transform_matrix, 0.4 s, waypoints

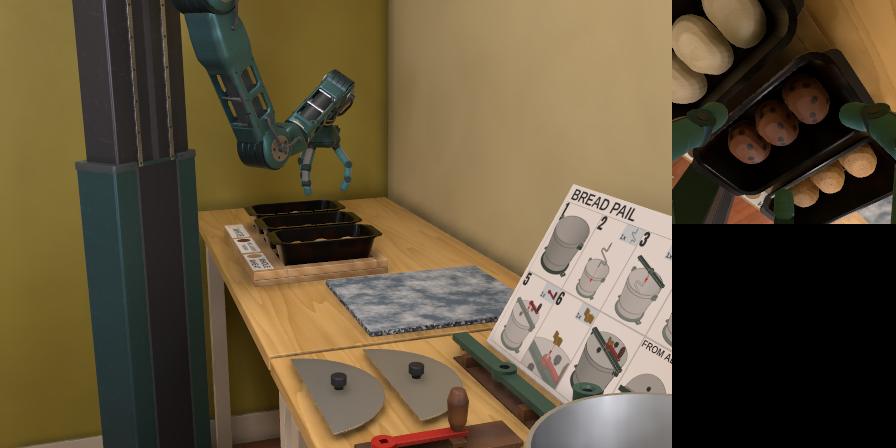R 64 399 158, 0 -5 -100, 92 -39 2, 99, tips 0 -58 153, 50 29 153, -50 29 153. Base. Camera 1064 -1164 529, -51 83 -24, 86 52 -1
matrix: 0.392 0.920 0.004 0.064 0.919 -0.391 -0.050 0.399 -0.044 0.023 -0.999 0.158; gripper: 0.099; thumb: 0.000 -0.058 0.153; index: 0.050 0.029 0.153; middle: -0.050 0.029 0.153
base: 0.000 0.000 0.000

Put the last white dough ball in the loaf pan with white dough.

matrix: 0.515 0.857 0.010 0.144 0.857 -0.515 -0.016 0.346 -0.009 0.017 -1.000 0.157; gripper: 0.100; thumb: 0.000 -0.058 0.152; index: 0.050 0.029 0.152
